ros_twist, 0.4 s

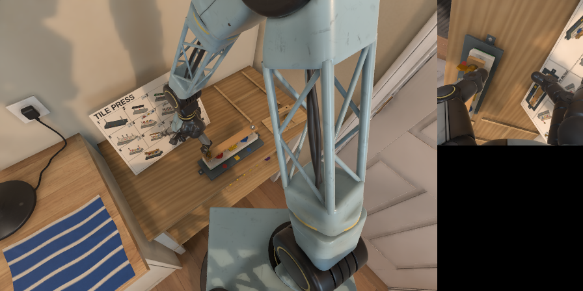R 453 316 929, 0 -1 -100, 51 86 -1, 77, tips 0 -52 176, 30 125 157, 0 49 178, -30 124 157. Base. Head 1 59. Camera 8 206 1646, 52 1 -85, 2 -100 0

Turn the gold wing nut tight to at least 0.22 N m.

twist: {linear: {x: -0.023, y: -0.094, z: -0.003}, angular: {x: 0.00, y: 0.00, z: 0.00}}
gripper: {position: 0.076}
thumb: {thumb_x: 0.000, thumb_y: 0.000, thumb_z: 0.000}
index: {index_x: 0.000, index_y: 0.000, index_z: 0.000}
middle: {middle_x: 0.000, middle_y: 0.000, middle_z: 0.000}
ring: {ring_x: 0.000, ring_y: 0.000, ring_z: 0.000}
cmd_vel: {linear: {x: 0.000, y: 0.000}, angular: {z: 0.000}}
head: {pan: 0.00, tilt: 0.00}
